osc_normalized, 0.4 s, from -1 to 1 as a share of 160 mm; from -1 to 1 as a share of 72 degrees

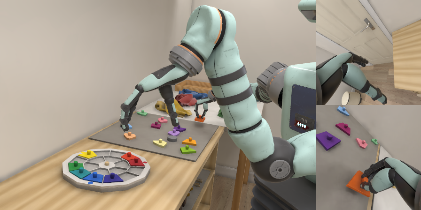R -27 -831 60, 0 -1 -100, 62 -78 1, 6, tips 12 28 104, 21 47 106, 5 47 105. L 574 52 327, 0 0 -100, -100 0 0, 81, tips 13 10 103, 18 -89 104, 3 -89 105. Base. Camera 773 586 504, -36 -90 -24, -93 35 8

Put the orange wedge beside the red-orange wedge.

[0.526, 0.124, 0.133, -0.002, 0.004, 0.197, 1.00, 0.006, 0.017, -0.007, -0.001, -0.006, 0.000, -0.002, -0.008, -0.003, 0.000, 0.000, 0.000, 0.000, 0.000, 0.000, -1.00, 0.000, 0.000, 0.000, 0.000, 0.000, 0.000, 0.000, 0.000, 0.000, 0.000, 0.000, 0.000]
